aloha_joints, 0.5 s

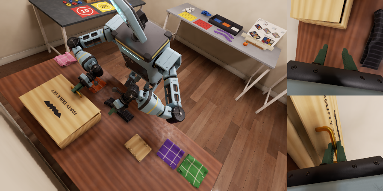R joints 94 35 -90 123 -3 -88 -1, 563 -109 147, 93 1 -36, 36 1 93, 10. L joints 81 50 -47 125 64 -88 -31, 498 195 172, 42 -26 -87, -90 -1 -43, 40. Torso joints 402. Base. Camera 870 565 1005, -57 -30 -76, -64 74 19
[1.415, 0.874, -0.818, 2.190, 1.112, -1.539, -0.546, 0.37, 1.634, 0.605, -1.573, 2.141, -0.046, -1.528, -0.010, 0.09, 0.402, 0.000, 0.000, 0.000]

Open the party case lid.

[1.429, 0.866, -0.844, 2.193, 1.045, -1.524, -0.611, 0.42, 1.656, 0.606, -1.550, 2.143, 0.002, -1.525, -0.036, 0.23, 0.402, 0.000, 0.000, 0.000]
